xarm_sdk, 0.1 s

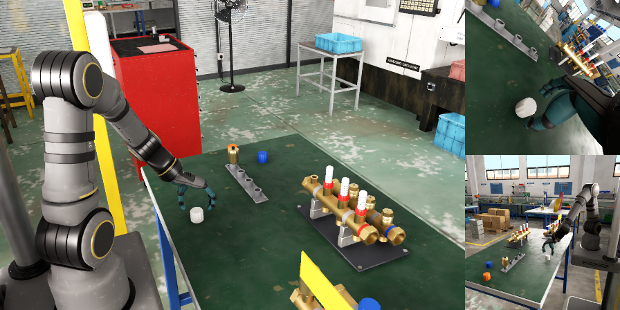R 329 216 48, 0 -1 -100, 94 -35 0, 56, tips 13 5 105, 20 74 105, 6 75 105. Base. Camera 124 -589 620, 32 83 -46, 92 -38 -4
arm.set_servo_cartesian([329.4, 216.4, 48.1, 179.9, 0.5, 69.7])
arm.set_gripper_position(593)
arm.move_thumb(12.8, 5.4, 104.6)
arm.move_index(19.7, 73.8, 105.4)
arm.move_middle(5.6, 74.6, 105.2)
base.move(0.0, 0.0, 0.0)

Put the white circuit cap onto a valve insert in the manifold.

arm.set_servo_cartesian([331.7, 223.0, 28.7, 179.9, 0.5, 69.8])
arm.set_gripper_position(491)
arm.move_thumb(12.8, 8.4, 104.6)
arm.move_index(19.7, 70.0, 105.5)
arm.move_middle(5.6, 70.6, 105.2)
base.move(0.1, -0.2, 0.0)
